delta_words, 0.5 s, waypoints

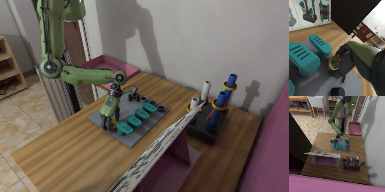R -149 632 597, -2 100 -4, -46 -4 -89, 52, tips 15 10 124, 23 77 125, 6 77 125, -10 40 61. Base. Camera 662, 0 61 79, 100 0 0

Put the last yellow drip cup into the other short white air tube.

R up 23 ccw 19 close 15t501514499i499493499m500493499r500501496 B500500500
